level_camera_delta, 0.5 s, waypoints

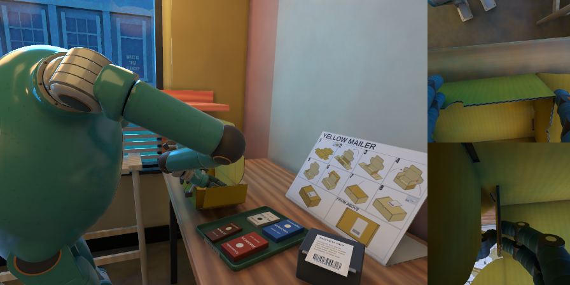R 53 347 822, 84 50 19, -22 -1 98, 0, tips 0 -8 145, 12 6 145, -12 6 147. L -113 323 938, 0 100 0, -16 0 99, 126, tips 0 75 145, 12 -74 146, -12 -74 146. Base. Camera 401, 1 20 98, 100 -3 0

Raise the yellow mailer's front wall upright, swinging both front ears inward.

R500500499500500499500t500528482i500480490m500478488 L490440550495493492486t500499501i500520500m500520500 B500500500
